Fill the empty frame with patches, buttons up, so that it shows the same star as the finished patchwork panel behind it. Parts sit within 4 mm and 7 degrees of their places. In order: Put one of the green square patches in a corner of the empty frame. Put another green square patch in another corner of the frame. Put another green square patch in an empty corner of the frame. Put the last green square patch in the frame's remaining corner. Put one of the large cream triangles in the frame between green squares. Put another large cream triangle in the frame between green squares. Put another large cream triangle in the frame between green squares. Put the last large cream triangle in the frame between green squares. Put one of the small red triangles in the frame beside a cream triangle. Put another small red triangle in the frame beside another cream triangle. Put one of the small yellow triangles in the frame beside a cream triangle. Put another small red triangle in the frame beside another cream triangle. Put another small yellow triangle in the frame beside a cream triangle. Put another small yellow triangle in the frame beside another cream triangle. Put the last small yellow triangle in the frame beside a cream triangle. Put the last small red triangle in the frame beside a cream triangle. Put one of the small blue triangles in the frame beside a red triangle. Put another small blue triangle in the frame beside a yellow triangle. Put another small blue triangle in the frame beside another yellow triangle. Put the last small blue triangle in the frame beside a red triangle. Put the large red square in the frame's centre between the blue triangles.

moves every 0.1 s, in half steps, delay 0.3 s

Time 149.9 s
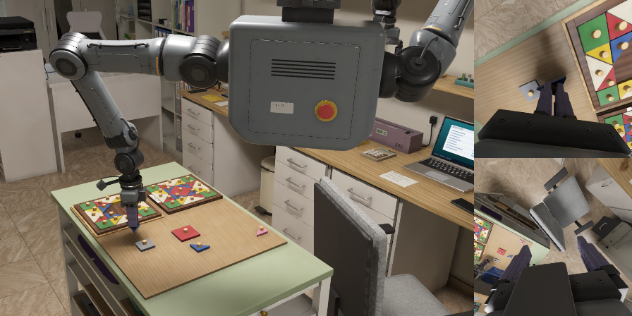C523 R612585642500600500598500482094e643507574 L417701595500600500494500600011e394565567

L465500588500464500500
L465500588501464502500
L467500587501466502500
L468500585500466500500
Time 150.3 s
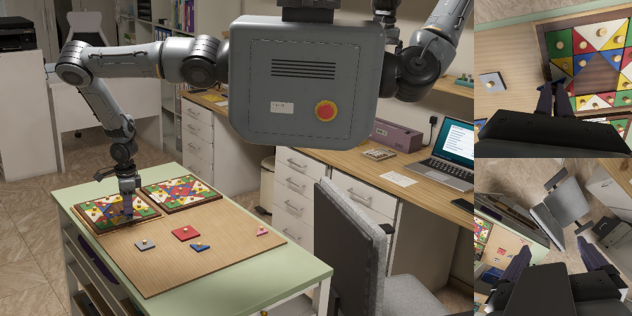C523 R612585642500600500598500482094e643507574 L409701615500600500466500594011e395572572

L469500582500464500500
L472504568501466502500
L479508551501472502500
L490520530500482500500
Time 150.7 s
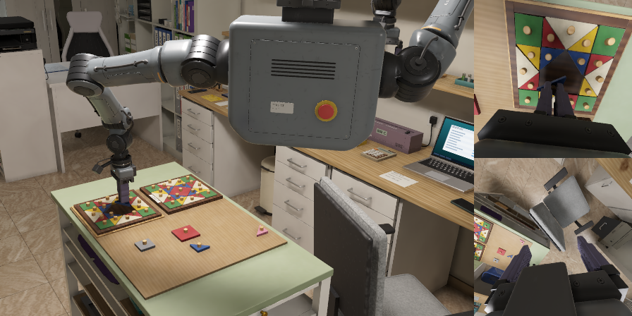C523 R612585642500600500598500482094e643507574 L402701634500600500441500581011e399581580

L496528512500492500500
L501520502
L499506498
hold
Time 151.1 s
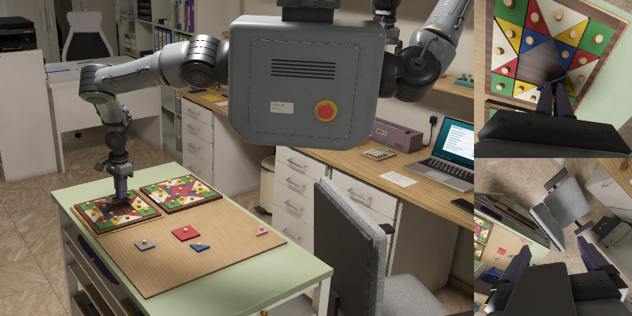C523 R612585642500600500598500482094e643507574 L399705642500600499430500571011e404588585

hold
L501510502500498500500
L499518503
L501516502
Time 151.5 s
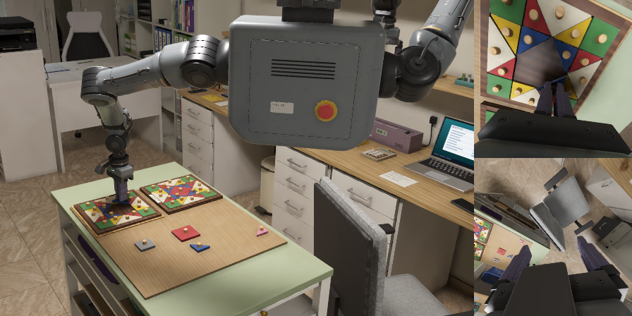C523 R612585642500600500598500482094e643507574 L399705642499600500430500571011e404588585

L499508503
L499504503
L501504502
hold
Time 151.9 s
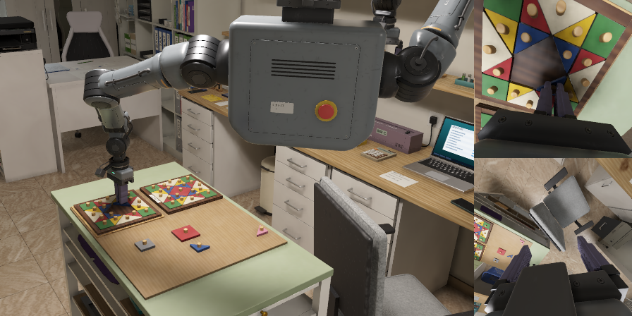C523 R612585642500600500598500482094e643507574 L399708642500600500429500571011e405591586

hold
L500504500500500500510
L500504500500500500507
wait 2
L500490500
L500470500
